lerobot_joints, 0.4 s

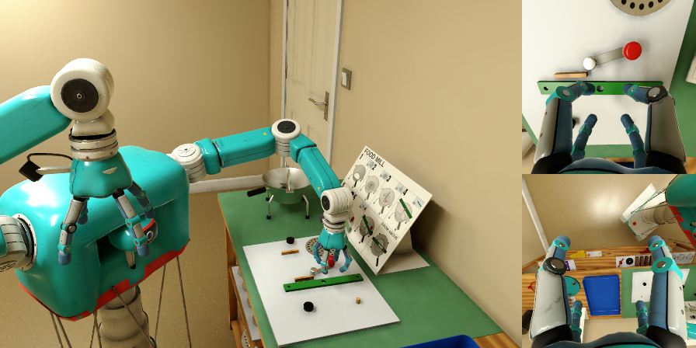R joints 137 62 -89 75 -50 115 138, 412 -236 496, 0 0 -100, 0 100 0, 126, tips 0 -73 123, 72 0 123, 0 72 123, -72 0 123. L joints 86 76 -94 94 -80 71 125, 486 396 78, -1 0 -100, -4 100 0, 56, tips 0 35 123, 34 0 123, 0 -35 123, -35 0 123. Torso joints 363. Base. Camera 892 -527 830, -53 74 -42, 82 58 0
{"right_j1.pos": 136.7, "right_j2.pos": 61.9, "right_j3.pos": -88.6, "right_j4.pos": 75.3, "right_j5.pos": -49.9, "right_j6.pos": 115.4, "right_j7.pos": 138.5, "right_grip.pos": 100, "right_thumb_x.pos": 0.0, "right_thumb_y.pos": -72.6, "right_thumb_z.pos": 123.2, "right_index_x.pos": 72.4, "right_index_y.pos": 0.0, "right_index_z.pos": 123.3, "right_middle_x.pos": 0.0, "right_middle_y.pos": 72.4, "right_middle_z.pos": 123.3, "right_ring_x.pos": -72.4, "right_ring_y.pos": 0.0, "right_ring_z.pos": 123.3, "left_j1.pos": 86.3, "left_j2.pos": 75.8, "left_j3.pos": -94.4, "left_j4.pos": 94.0, "left_j5.pos": -79.6, "left_j6.pos": 70.5, "left_j7.pos": 125.4, "left_grip.pos": 44, "left_thumb_x.pos": 0.0, "left_thumb_y.pos": 34.5, "left_thumb_z.pos": 123.1, "left_index_x.pos": 34.3, "left_index_y.pos": 0.0, "left_index_z.pos": 123.2, "left_middle_x.pos": 0.0, "left_middle_y.pos": -34.9, "left_middle_z.pos": 123.2, "left_ring_x.pos": -34.7, "left_ring_y.pos": 0.0, "left_ring_z.pos": 123.2, "t1.pos": 363.0, "forward.pos": 0.0, "left.pos": 0.0, "turn_left.pos": 0.0}

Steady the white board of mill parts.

{"right_j1.pos": 136.6, "right_j2.pos": 61.8, "right_j3.pos": -88.6, "right_j4.pos": 75.2, "right_j5.pos": -49.9, "right_j6.pos": 115.4, "right_j7.pos": 138.5, "right_grip.pos": 100, "right_thumb_x.pos": 0.0, "right_thumb_y.pos": -72.5, "right_thumb_z.pos": 123.2, "right_index_x.pos": 72.3, "right_index_y.pos": 0.0, "right_index_z.pos": 123.3, "right_middle_x.pos": 0.0, "right_middle_y.pos": 72.3, "right_middle_z.pos": 123.3, "right_ring_x.pos": -72.3, "right_ring_y.pos": 0.0, "right_ring_z.pos": 123.3, "left_j1.pos": 84.7, "left_j2.pos": 74.7, "left_j3.pos": -94.8, "left_j4.pos": 93.5, "left_j5.pos": -80.9, "left_j6.pos": 68.4, "left_j7.pos": 125.7, "left_grip.pos": 45, "left_thumb_x.pos": 0.0, "left_thumb_y.pos": 34.8, "left_thumb_z.pos": 123.0, "left_index_x.pos": 34.6, "left_index_y.pos": 0.0, "left_index_z.pos": 123.2, "left_middle_x.pos": 0.0, "left_middle_y.pos": -34.9, "left_middle_z.pos": 123.1, "left_ring_x.pos": -35.1, "left_ring_y.pos": 0.0, "left_ring_z.pos": 123.6, "t1.pos": 363.0, "forward.pos": 0.1, "left.pos": 0.0, "turn_left.pos": 0.0}
